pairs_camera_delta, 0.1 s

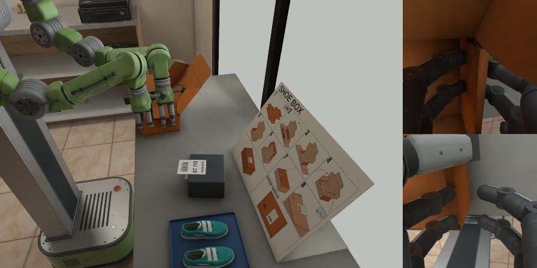R -204 -45 978, 3 65 76, 14 75 -64, 21, tips 18 -21 144, 18 16 144, -18 16 144, -18 -22 145. L -132 -43 1029, 8 91 41, 21 39 -90, 6, tips 19 11 146, 18 -10 147, -18 -10 146, -18 12 146. Base. Camera 658, -2 -78 -63

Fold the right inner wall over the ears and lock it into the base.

R: position x=-1 y=+16 z=+8 rotation rx=-2.1 ry=-0.4 rz=+1.2 grip=-2 thumb thumb_x=+1 thumb_y=+1 thumb_z=+1 index index_x=+0 index_y=-1 index_z=+0 middle middle_x=+0 middle_y=-1 middle_z=+0 ring ring_x=+0 ring_y=+6 ring_z=-1 | L: position x=-1 y=+0 z=+0 rotation rx=-0.1 ry=-0.1 rz=+0.2 grip=-6 thumb thumb_x=+0 thumb_y=-9 thumb_z=-4 index index_x=+0 index_y=+13 index_z=-6 middle middle_x=+0 middle_y=+11 middle_z=-5 ring ring_x=+0 ring_y=-13 ring_z=-5 | base forward=+0 left=+0 turn_left=+0.0
